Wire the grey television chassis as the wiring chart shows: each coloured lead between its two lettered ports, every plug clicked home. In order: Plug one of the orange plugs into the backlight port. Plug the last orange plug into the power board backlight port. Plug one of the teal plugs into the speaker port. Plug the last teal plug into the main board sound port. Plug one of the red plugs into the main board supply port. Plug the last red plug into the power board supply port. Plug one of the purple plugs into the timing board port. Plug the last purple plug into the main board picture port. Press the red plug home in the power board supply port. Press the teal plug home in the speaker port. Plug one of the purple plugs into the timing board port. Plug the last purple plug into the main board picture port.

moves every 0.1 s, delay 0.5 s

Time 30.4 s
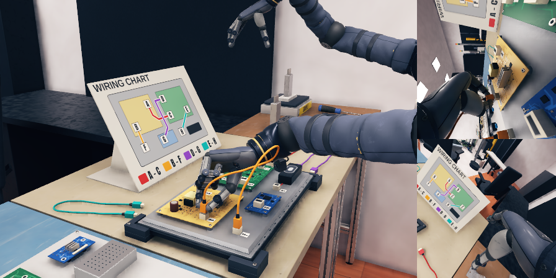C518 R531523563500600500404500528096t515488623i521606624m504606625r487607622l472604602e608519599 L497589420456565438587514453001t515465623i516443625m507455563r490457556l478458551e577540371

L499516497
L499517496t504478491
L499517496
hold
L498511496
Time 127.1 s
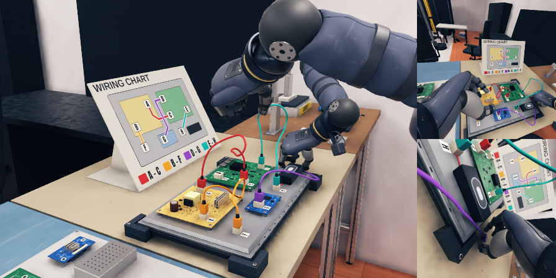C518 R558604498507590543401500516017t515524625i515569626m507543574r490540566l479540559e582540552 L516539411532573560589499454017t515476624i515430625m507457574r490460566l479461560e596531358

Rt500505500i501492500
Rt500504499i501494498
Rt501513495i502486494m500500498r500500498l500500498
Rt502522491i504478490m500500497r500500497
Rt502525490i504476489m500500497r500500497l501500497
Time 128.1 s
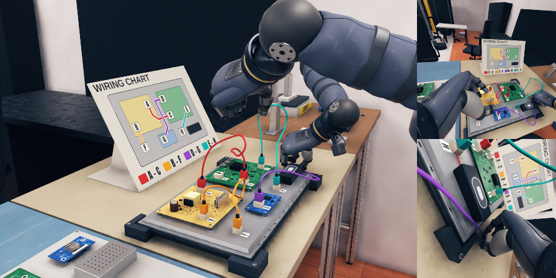C518 R558604498507590543401500515004t516532624i517558626m507543572r490540563l479540558e582540552 L516539411532573560589499454017t515476624i515430625m507457574r490460566l479461560e595532358

R501488500499500500500t506523491m500500497r500501497l500501498e501503505
R501472500498501501500e501499508
R503459500494502501500m500500497l500501498e502479511 Le500500500
R504450498490504501500e503457511
R506447497488505502500m500501498r499501499l500501499e507441512
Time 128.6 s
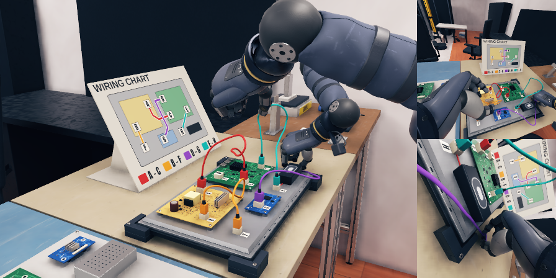C518 R558604498507590543401500515003t514533624i519558626m507544567r490540559l479540554e582540552 L516539411532573560589499454017t515476624i515430625m507457574r490460566l479461560e595532358

R507448496488505502500e512438510
R505448494488505502500e516440508
R502449491488505503500t505523491m500501500r500502499e520442504
R495452485488505503500e518453499
R488456479488505503500e511472494
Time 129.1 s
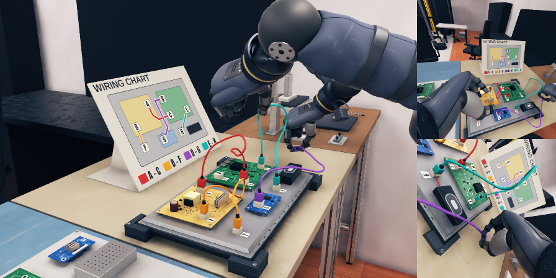C518 R559584497507594532402501520003t516533624i519559626m507544564r490541557l478541552e583532557 L516539411532573560589499454017t515476624i515430625m507457574r490460566l479461560e595532358

R481463473488505503500e504487488
R474470470488505503500e500492482
R469476469488505504500e503487478
R465480471488505505500e502490478
R459488476488505505500
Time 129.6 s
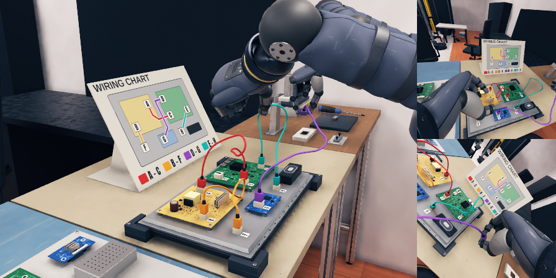C518 R560557491503599510404501529004t518533624i519559626m507545563r490543556l478542551e591502559 L516539411532573560589499454017t515476624i515430625m507457574r490460566l479461560e595532358

R453496483488505505500
R449505490488505505500
R449510494489505506500
R451517496489505506500e488527493
R455524499489505506500
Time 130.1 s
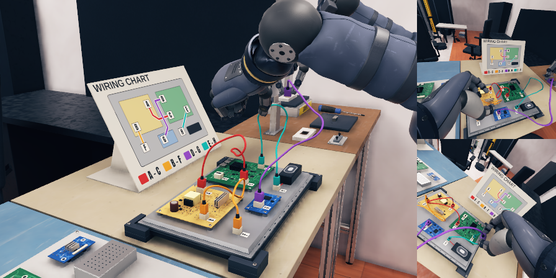C518 R544542474497599488407502537004t519533624i519559626m507545563r490543556l478542551e592496550 L516539411532573560589499454017t515476624i515430625m507457574r490460566l479461560e595532358

R465537503489505507500
R477547507489505507500
R488554509488505507500e492543523
R495556509489505507500e493549522
R497556506489505507500e496554518
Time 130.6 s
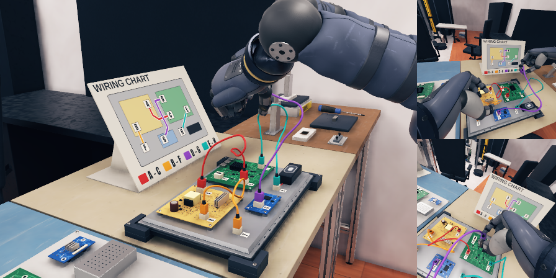C518 R517545468487594468411503545004t519533624i519559626m507545563r490543556l478542551e587506543 L516539411532573560589499454017t515476624i515430625m507457574r490460566l479461560e595532358

R497553502490505506500e500549512
R498543499493503504500
R498530499
R499515499499501501500
hold
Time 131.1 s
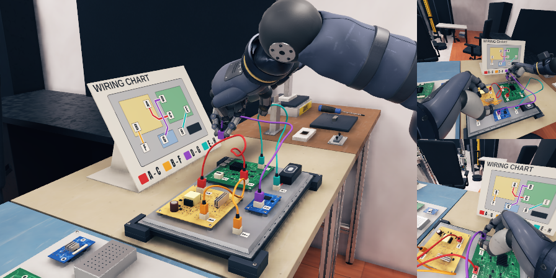C518 R507570471472583451415502553004t519533624i519559626m507545563r490543556l478542551e582526550 L516539411532573560589499454017t515476624i515430625m507457574r490460566l479461560e595532358

hold
hold
hold
hold
R500500501
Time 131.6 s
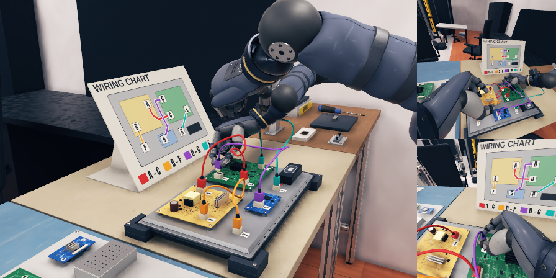C518 R505587470466577446417503556004t519533624i519559626m507545563r490543556l478542551e582543552 L516539411532573560589499454017t515476624i515430625m507457574r490460566l479461560e595533358

hold
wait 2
R500502501500499499500
R500503501500499497500
R499503502501499497500
R500503501501498497500
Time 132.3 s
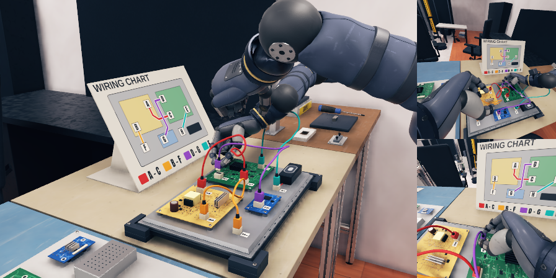C518 R505586470466577446417503556004t519533624i519559626m507545563r490543556l478542551e582543552 L516539411532573560589499454017t515476624i515430625m507457574r490460566l479461560e595533358

R500504501
R500504501
R500504500
R500504500
R500504500
R500505500
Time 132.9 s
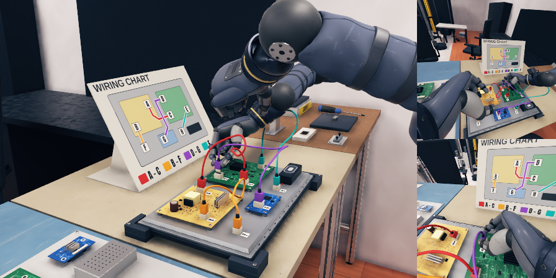C518 R505587471470579446416506554004t519533624i519559626m507545563r490543556l478542551e582543552 L516539411532573560589499454017t515476624i515430625m507457574r490460566l479461560e595533358

R500506500
R501507500
hold
R500506500
Rt500522492
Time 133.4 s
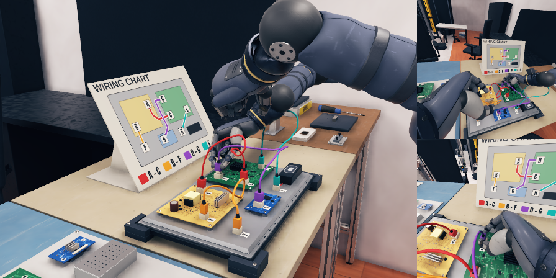C518 R505588471471579446416506554004t519533624i519559626m507545563r490543556l478542551e582543552 L516539411532573560589499454017t515476624i515430625m507457574r490460566l479461560e595533358

hold
hold
R500506500501499500500
R500506500501498501500
R501506499501497501500
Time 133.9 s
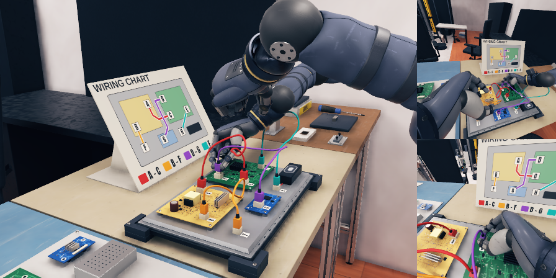C518 R505589471470578445416506554004t521533624i519559626m507545563r490543556l478542551e582544552 L516539411532573560589499454017t515476624i515430625m507457574r490460566l479461560e595533358

R501507499502497501500e501506501
Rt498522492
hold
R500506500
hold
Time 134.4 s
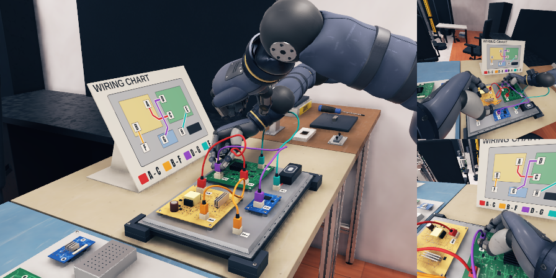C518 R505589471470578445415504552004t521533624i519558626m507545563r490543556l478542551e582544553 L516539411532573560589499454017t515476624i515430625m507457574r490460566l479461560e595533358

R500506500500499499500
R500507500
R500508500501498500500
R500509499501498500500
R500510500501498500500
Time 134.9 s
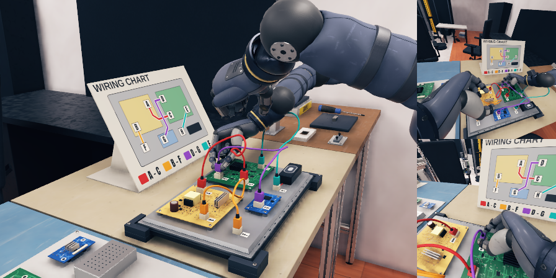C518 R505589471471579446414503551004t521533624i519558626m507545563r490543556l478542551e583545553 L516539411532573560589499454017t515476624i515430625m507457574r490460566l479461560e595532358

R500511500
R500513500
R500514500
R500515500t496522492
hold
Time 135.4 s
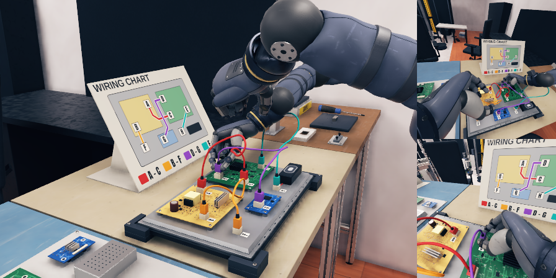C518 R505590471471579445412502548004t521533624i519558626m507545563r490543556l478542551e583545554 L516539411532573560589499454017t515476624i515430625m507457574r490460566l479461560e595532358

R500512500
R500508500
R500504500
R500502500
R500500500t498523491
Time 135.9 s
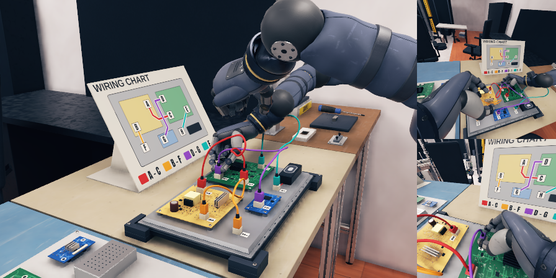C518 R505591471471578445412501547004t521533624i519558626m507545563r490543556l478542551e583546554 L517539411532573560589500454017t515476624i515430625m507457574r490460566l479461560e595532358

R500502500
R500504500
hold
hold
hold
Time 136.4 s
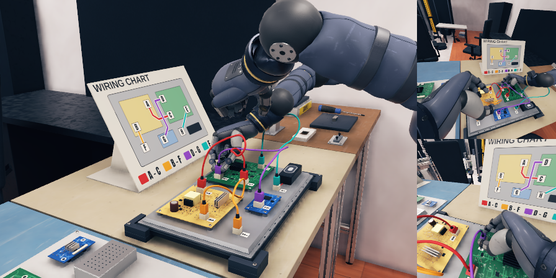C518 R505590471472579445412502548004t520532624i519558626m507545563r490543556l478542551e583546554 L516539411532573560589499454017t515476624i515430625m507457574r490460566l479461560e595532358

R500501500
hold
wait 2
R500501500
hold
hold
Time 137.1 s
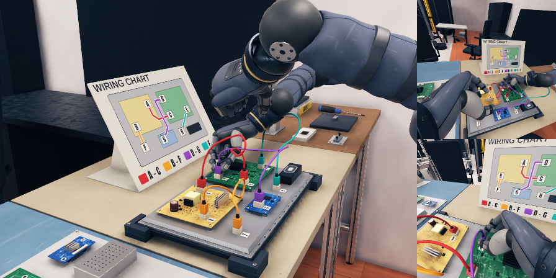C518 R505590471472579445412502548004t520533624i519558626m507545563r490543556l478542551e583545554 L516539411532573560589499454017t515476624i515430625m507457574r490460566l479461560e595532358

hold
Rt500517495i501482493
R500503500t500505499i500495499
R501504500t500499500i500501500
Rt500498500i500502500
R500504500t499497500i500503500
Rt499496500i499504500m500500501
Rt497493500i498508499m500499505r500499502l500500503
Rt497496500i498506499m500500506r500498506l501498505
Rt497498500i498504499m500500506r500498504l501497504
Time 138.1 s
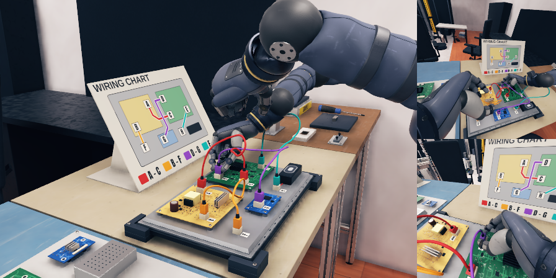C518 R506590471472579445412502548007t520531624i519561626m507545563r490543556l478542551e583545554 L516539411532573560589499454017t515476624i515430625m507457574r490460566l479461560e595532358

Rt498500500i498501500m500500505r500498506l501498504
Rm500499504r500499505l500499504
Rm500499504l500500503
Rm500500502r500500502
Rm500500501r500500501
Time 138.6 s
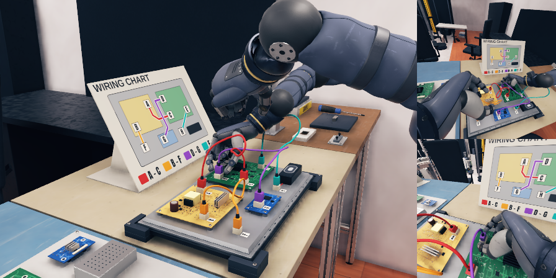C518 R506591471472579445412502547017t517525624i517568625m507545568r490542560l478541555e583546554 L516539411532573560589499454017t515476624i515430625m507457574r490460566l479461560e595532358

Rr500500501
hold
R500498502
R502490509
R503480516
R504470522
R505463521
R503458513
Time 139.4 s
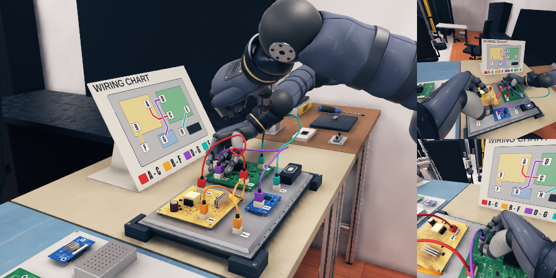C518 R505591471472579445412502547017t516525624i515569625m507544574r490540566l478539559e583546554 L516539411532573560589499454017t515476624i515430625m507457574r490460566l479461560e595532358

R501455504t500495500i500505500
R500454500t500486500i500513500
R500456500t500485500i500514500
R500466500
R500478500i500504500
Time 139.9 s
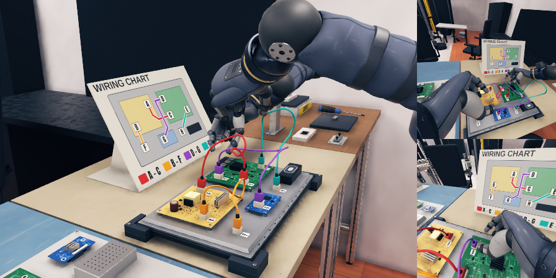C518 R507578479472579445412502548017t516525624i515569625m507544574r490540566l478539559e584538563 L516539411532573560589499454017t515476624i515430625m507457574r490460566l479461560e595532358

R500489500
hold
hold
hold
L494511509499501501500t500499500i500501500
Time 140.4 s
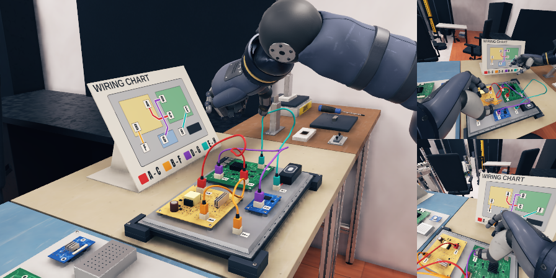C518 R507555480472579446412502547038t515510624i515583626m507544574r490540566l478539559e585526563 L516539411532573560589499454017t515476624i515430625m507457574r490460566l479461560e595532358

L488522518498501502500t501494499i501505499m500500499r500500499l500500498
L483531526497501502500t500499500i500501500m500500501r500500501l500500499
L480536530497500502500r500500501
L479538532497500502500
L479538531497501502500
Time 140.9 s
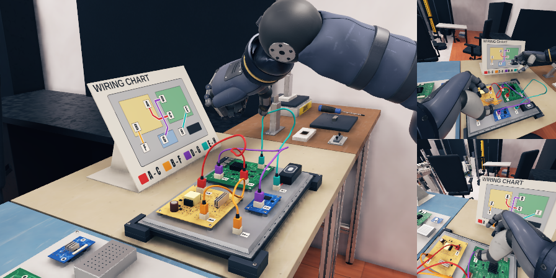C518 R507552480472579446412502548040t515509624i515584626m507544574r490540566l478539559e585524563 L516539411532573560589500454017t515476624i515430625m507457574r490460566l479461560e595532358

L479538531497501502500
L478538531497500502500
L479538532497500502500e476504519
L480537530497500503500e477504520
L484529524
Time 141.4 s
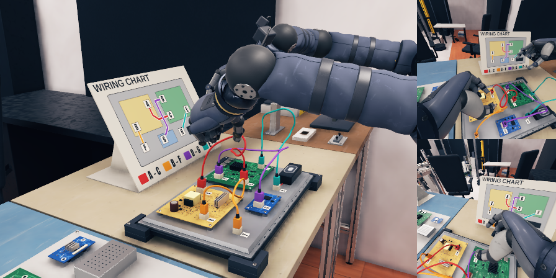C518 R507552480472579446412502548040t515509624i515584626m507544574r490540566l478539559e585524563 L506557426531578555588500452015t515474624i515432625m507457575r490460566l478461559e588534363

L489520517498500501500
L494510508499500501500
hold
hold
hold
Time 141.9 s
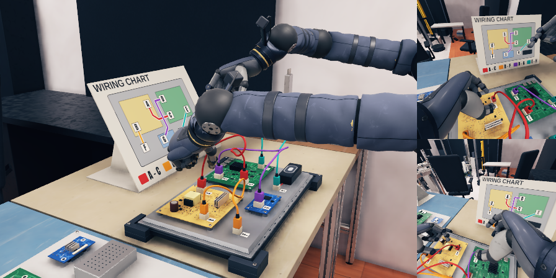C518 R507552480472579446412502548040t515509624i515584626m507544574r490540566l478539559e585524563 L494577442529581551587500450015t515474624i515431625m507457575r490460566l478461559e575537373

hold
hold
L502506502
L503512504
R500501500 L504517506
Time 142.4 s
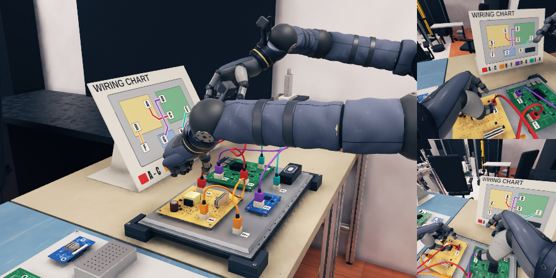C518 R507552480472579446412502547040t515509624i515584626m507544574r490540566l478539559e585524563 L492581445528582550587500450015t515474624i515431625m507457575r490460566l478461559e571539376

L504518508
L504515507500500499500
L503510504
L502506502
hold
L500501500
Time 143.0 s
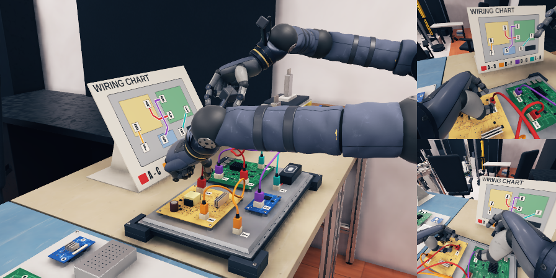C518 R507552480472579446412502548040t515509624i515584626m507544574r490540566l478539559e585524563 L493585447528582550587500451015t515474624i515431625m507457575r490460566l478461559e571540376

Lt500496500i500504500
Lt500495500
Li500505500
Lt500496500i500505500
Lt500496500i500505500
Lt500496500i501505500
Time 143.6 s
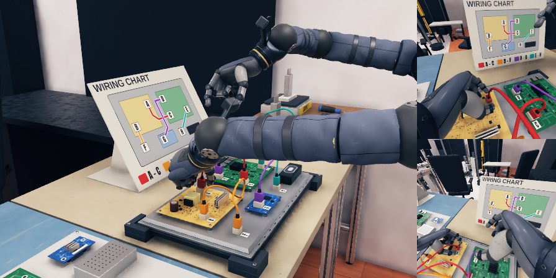C518 R507552480472579445412502547040t515509624i515584626m507544574r490540566l478539559e585524563 L494589449529582550587500451015t515474624i515431625m507457575r490460566l478461559e571542377

Lt500499500i500502500
Lt501491497i502509497m500500498r500500499
Lt502482494i503518493m500500497r500500497l501499497
Lt502476491i504523490m500500497
Lm500500497r500500497
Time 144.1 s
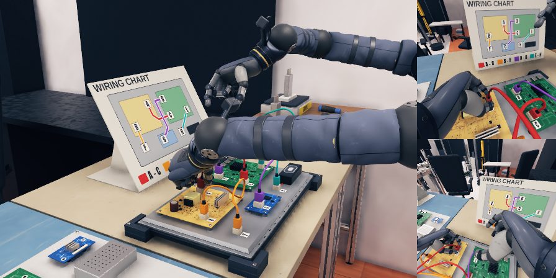C518 R507552480472579445412502547040t515509624i515584626m507544574r490540566l478539559e585524563 L494589449529582550587500451006t515469625i515438626m507457575r490460566l478461559e571542377

Lt502476491i504523490m500500497r500500497l501500498
Lm500500497l500500498
Lm500500497r500500497l500500498
hold
Lt503477491m500500497r500499497l500499498
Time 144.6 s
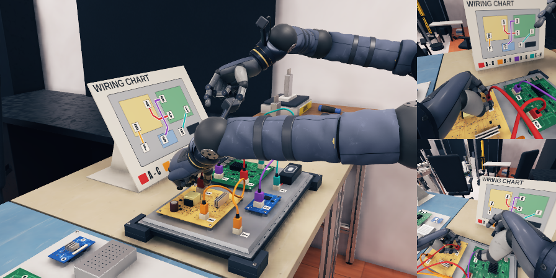C518 R507552480472579445412502547040t515509624i515584626m507544574r490540566l478539559e585524563 L494589449529582550587500451003t515467624i516441625m507457572r490460563l479460557e571542377

hold
L500500501m500500497r500499498l500499498
hold
hold
Lm500499498r500499499l500499499
hold
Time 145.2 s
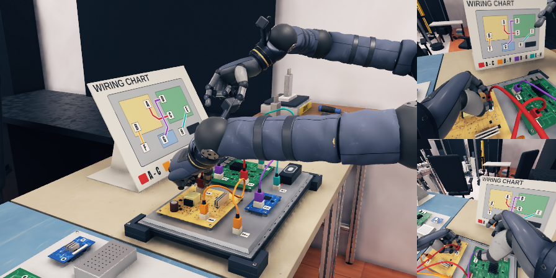C518 R507552480472579445412502547040t515509624i515584626m507544574r490540566l478539559e585524563 L494589448529582550587500451003t515466624i517440625m507456566r490460559l478459553e571542377

hold
L499500501499500499500r500499499
L499500502498500497500
L499502502497500497500
L499505502497500497500
L499508501
L500510501
L500510501
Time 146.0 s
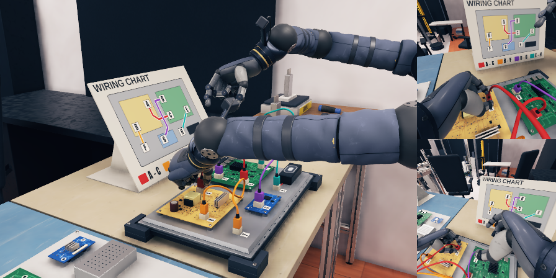C518 R507552480472579446412502547040t515509624i515584626m507544574r490540566l478539559e585524563 L494589449529582549587499451004t515466624i517440625m507455562r490458556l478458551e571542377

L500508500
L500504500
L500500500
L500499500
hold
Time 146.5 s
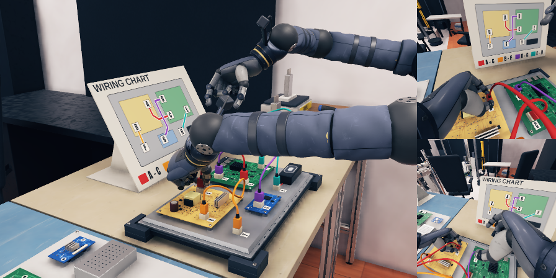C518 R508552480472579445412502547040t515509624i515584626m507544574r490540566l478539559e585524563 L494590449532582547587494451004t517467624i517441625m507455562r490458556l478458551e569541379

Lt503476491
hold
L500501501
L500502500
L500505500
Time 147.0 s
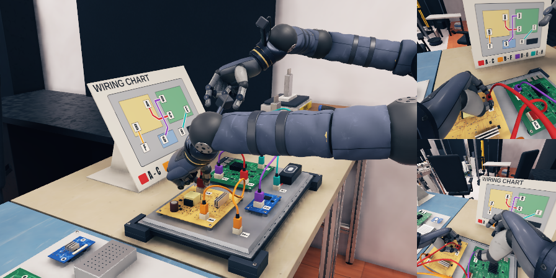C518 R507552480472579446412502547040t515509624i515584626m507544574r490540566l478539559e585524563 L494590449533582546587493451004t516467624i517441625m507455562r490458556l478458551e569541379

L500507500
L500509500e500498500
L500510500
L500508500
L500505500
L500503500
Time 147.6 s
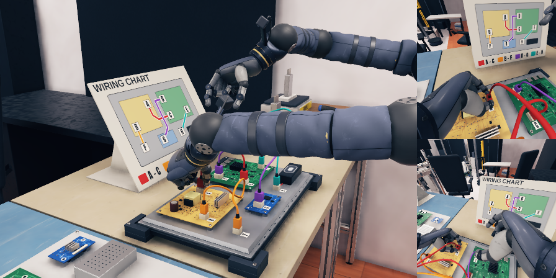C518 R507552480472579445412502548040t515509624i515584626m507544574r490540566l478539559e585524563 L494590449532582547587494451004t517467624i517441625m507455562r490458556l478458551e569541379

hold
hold
L500501500
hold
hold
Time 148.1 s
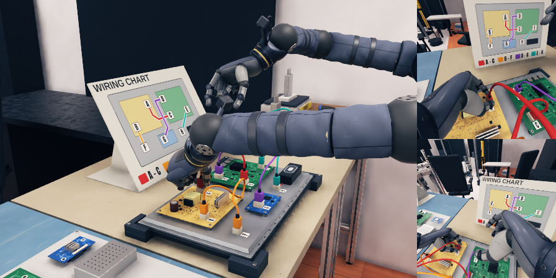C518 R507552480472579446412502547040t515509624i515584626m507544574r490540566l478539559e585524563 L494590449532582547587494451004t518467624i517441625m507455562r490458556l478458551e569541379

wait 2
R500492500 L500503500t502487496i501513496
R500483500 Lt500499500i500501500
R500487500 L500503500t500501500i500499500
Lt500502500i500498500
Lt500503500i500497500
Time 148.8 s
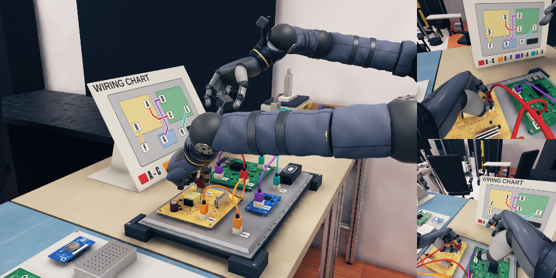C518 R507552480472579445412502547040t515509624i515584626m507544574r490540566l478539559e585524563 L494590449533582546587493451004t517467624i517441625m507455562r490458556l478458551e569540379

R500501501 Lt500507500i500493500m500501502r500501502l500501501
Lt499506500i499494500m500501506r500501504l501502503
L500498499t498504500i498496500l501502506
L496491494m499500506r500501506l500501504
L491481488m499500506
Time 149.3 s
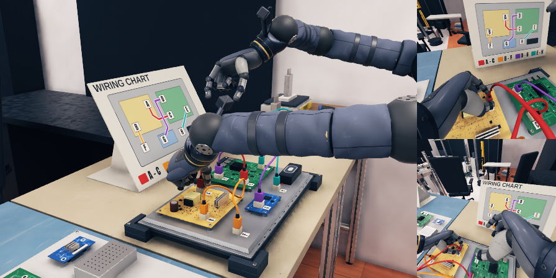C518 R507547480472579445412502547040t515509624i515584626m507544574r490540566l478539559e586522562 L494590449532582546587494451007t517469625i517438626m507455562r490458556l478458551e569540379

L489471484m500500502r500501505l500500502
L490464483m500500502r500500502
L494458489m500500502r500500502
L498455497t500503500i500497500l501500501e498480503
L500454500t500511500i500488500e497478504
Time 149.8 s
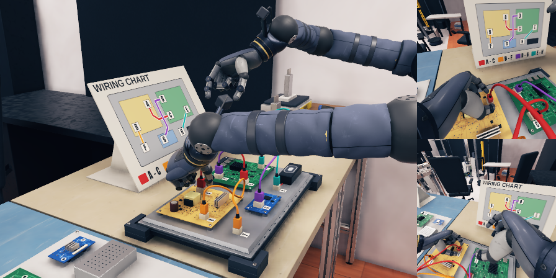C518 R507547480472579445412502547040t515509624i515584626m507544574r490540566l478539559e586522562 L493589448532582546587493451016t516475625i516432626m507457569r490459561l478460556e569540379

L500456501t500515500i500485500l500500501
L500465500l500501501
L500477500
L500489500
hold
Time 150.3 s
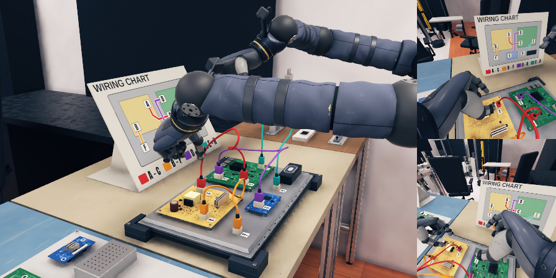C518 R507547480472579446412502547040t515509624i515584626m507544574r490540566l478539559e586522562 L489568441532582547587494451017t515476625i515431626m506457573r490460566l478460558e568533380

hold
hold
hold
hold
hold
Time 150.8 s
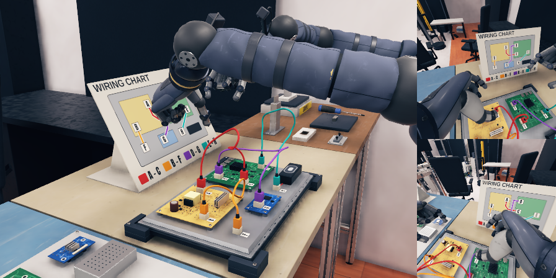C518 R507547480472579445412502547040t515509624i515584626m507544574r490540566l478539559e586522562 L489552441533582546587493451040t515491625i515416626m506457574r490460566l479461559e567527382

L500502500
hold
R500501500
hold
L504500501499500501500t500495500i500503500
L522496507495500504500t500489500i500511500
L541491513490500507500t500498500i500500499
L552487516488501509500t500490499i500508499m500500499r500500499l500500499
L554487517487501509500t500497500i500504500m500500501r499500500l500500501e524490479
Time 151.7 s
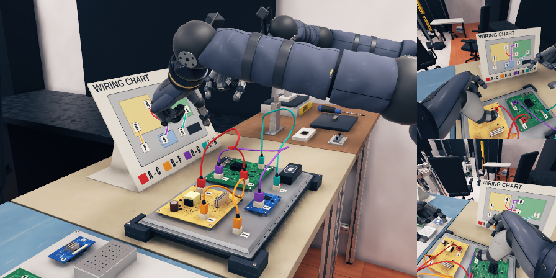C518 R507547480472579445412502548040t515509624i515584626m507544574r490540566l478539559e586522562 L489552441533582546587493451040t515491625i515416626m506457574r490460566l479461559e567527382

L553489517487501509500t500497500l500500501e520488485
L552491517487501508500t500495499i500505499m500499500l501500500
L553494517487501508500t501485497i501514497m500500497r500500497l501499498
L553498517487501509500t500501500i500499500m500499500r501500500l501500500
L543516514487501509500t500505501m500500501l500500501
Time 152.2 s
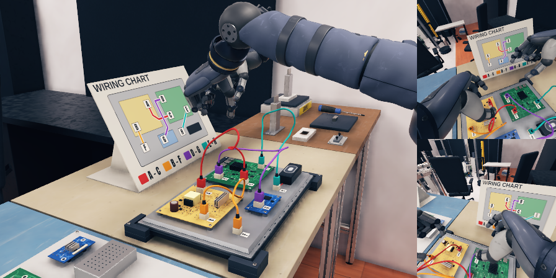C518 R507547480472579445412502547040t515509624i515584626m507544574r490540566l478539559e586522562 L506548446523591534587496451026t515481624i515424625m506457573r490460566l479461559e576525373

L530536511487501508500i499493501m500500502
L515549506492501505500
L505553502497501502500e500510499
L501545500
L501532500
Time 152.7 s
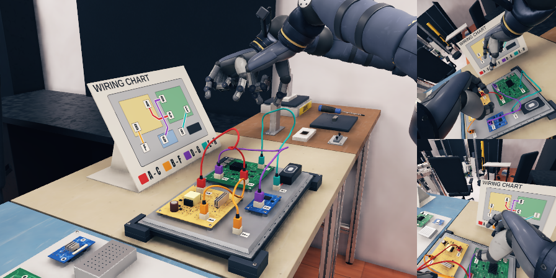C518 R507547480472579445412502547040t515509624i515584626m507544574r490540566l478539559e586522562 L533545454506599510587500451016t515475624i516431625m506456573r490460565l479461559e584521367

L501530500
L501535500t500496500i500502500
L500538500t500494500i500504500
L500537500
L500530500i500504500
